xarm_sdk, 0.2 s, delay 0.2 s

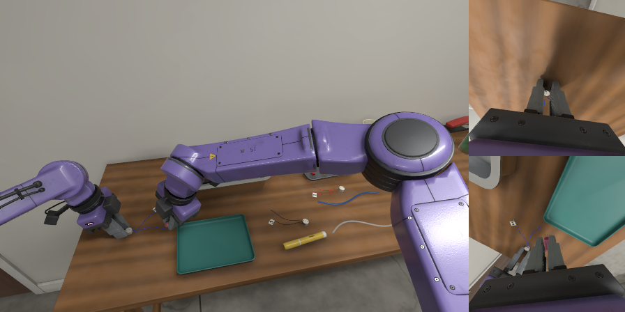R 499 69 76, 17 29 -94, -79 -53 -31, 11. L 542 212 16, 0 -26 -97, 100 -1 1, 16. Base. Head -11 39. Camera 134 -17 557, 76 -15 -63, -20 -98 0
right.set_servo_cartesian([499.1, 68.5, 76.1, -161.8, 8.1, -53.2])
right.set_gripper_position(98)
left.set_servo_cartesian([541.8, 211.6, 16.3, 179.7, 15.1, 89.2])
left.set_gripper_position(146)
base.move(0.0, 0.0, 0.0)
head.move(-11.3, 38.8)

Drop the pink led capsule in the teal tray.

right.set_servo_cartesian([484.1, 40.3, 76.6, -162.2, -8.4, -42.0])
right.set_gripper_position(62)
left.set_servo_cartesian([541.9, 211.6, 16.2, 179.7, 15.1, 89.2])
left.set_gripper_position(106)
